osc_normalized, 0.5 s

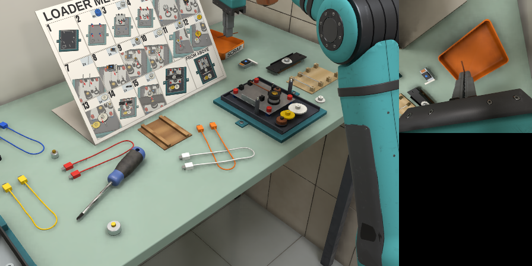R 802 416 908, 0 -1 -100, 81 59 0, 2. Base. Camera -414 302 1460, 79 13 -61, 16 -99 0

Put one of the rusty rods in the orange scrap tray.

[0.012, 0.067, -0.207, 0.005, 0.006, -0.154, 1.00, 0.000, 0.000, 0.000]
